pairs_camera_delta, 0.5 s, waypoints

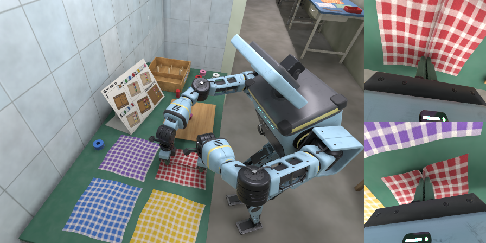R -77 209 1089, -2 74 68, 23 -65 72, 2. L 97 240 1064, -4 74 68, 21 -65 73, 2. Base. Camera 912, 3 -73 -68

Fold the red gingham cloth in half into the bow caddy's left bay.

R: position x=+0 y=-3 z=-3 rotation rx=+0.1 ry=+0.1 rz=-0.1 grip=-1 | L: position x=+1 y=-3 z=-3 rotation rx=+0.1 ry=+0.3 rz=-0.4 grip=-2 | base forward=+0 left=+0 turn_left=+0.0
